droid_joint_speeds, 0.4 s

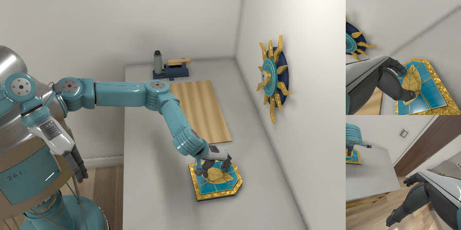R joints 147 3 -83 94 -81 97 -88, 404 66 319, 0 0 -100, 100 0 0, 96, tips 15 -12 123, 21 106 124, 4 106 125. L joints 83 58 -64 90 42 -102 91, 580 466 52, 0 0 -100, -35 -94 0, 58, tips 15 -11 125, 24 -84 126, 6 -83 125. Torso joints 211. Camera 947 -83 966, -52 49 -70, 71 71 -2

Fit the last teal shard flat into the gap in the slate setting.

[0.00, 0.00, 0.00, 0.00, 0.00, 0.00, 0.00, 0.00, 0.000, 0.000, 0.000, 0.000, 0.000, 0.000, 0.000, 0.000, 0.000, 0.03, 0.00, 0.02, 0.00, 0.01, -0.04, -0.03, 0.39, 0.000, 0.000, 0.000, 0.000, 0.000, 0.000, 0.000, 0.000, 0.000, 0.000]
